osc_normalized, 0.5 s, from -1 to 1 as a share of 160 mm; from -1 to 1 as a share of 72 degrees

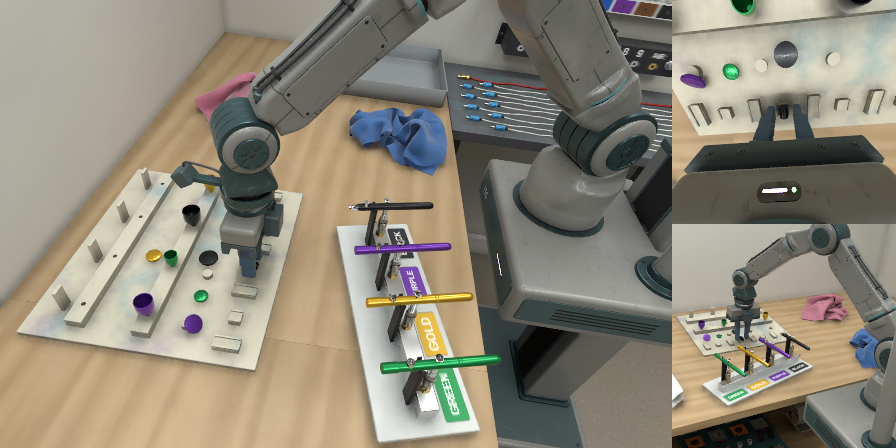R 577 240 832, 0 0 -100, 1 -100 0, 25. Base. Camera 441 654 1341, 3 -72 -70, -99 -13 9

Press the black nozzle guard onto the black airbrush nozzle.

[0.001, -0.001, 0.007, 0.000, 0.000, 0.000, 1.00, 0.000, 0.000, 0.000]
